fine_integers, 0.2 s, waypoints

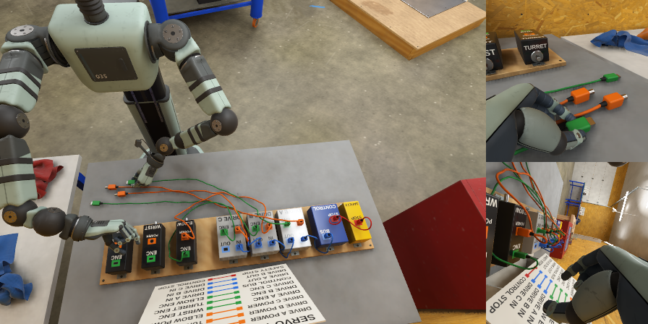R 649 50 1024, 62 46 -63, -45 87 19, 20, tips 12 16 104, 12 62 105, 5 36 62, -8 34 55. L 350 -28 831, -6 -75 -66, -100 7 0, 5, tips 13 -28 105, 13 -53 106, 6 -37 53, -9 -35 48. Base. Camera 828 319 1778, -48 9 -87, 12 99 4
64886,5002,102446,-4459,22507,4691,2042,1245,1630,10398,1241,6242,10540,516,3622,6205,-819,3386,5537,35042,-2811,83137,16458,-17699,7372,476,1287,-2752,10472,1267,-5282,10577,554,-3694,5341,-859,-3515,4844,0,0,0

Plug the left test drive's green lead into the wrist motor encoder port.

64862,5001,102456,-4455,22511,4698,2018,1242,1641,10398,1185,6236,10567,477,3668,6161,-820,3383,5544,34999,-2113,85145,16357,-18187,6909,0,1380,-4012,10087,1471,-3863,10101,554,-3776,5286,-858,-3577,4697,-1,8,0
